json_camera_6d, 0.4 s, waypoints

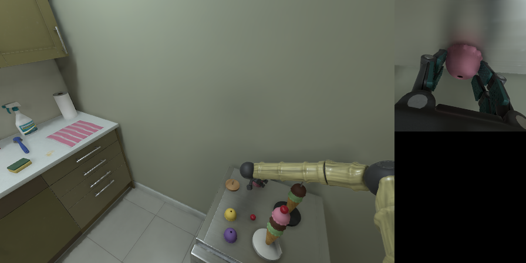R 376 292 1034, 51 41 75, -60 -45 66, 59. Base. Camera 852, 0 -83 -56
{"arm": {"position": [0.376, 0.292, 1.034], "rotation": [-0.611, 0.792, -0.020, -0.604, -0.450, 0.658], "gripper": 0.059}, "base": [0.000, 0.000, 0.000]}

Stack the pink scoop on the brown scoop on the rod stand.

{"arm": {"position": [0.402, 0.205, 0.912], "rotation": [-0.629, 0.777, 0.005, -0.566, -0.462, 0.683], "gripper": 0.056}, "base": [0.000, 0.000, 0.000]}
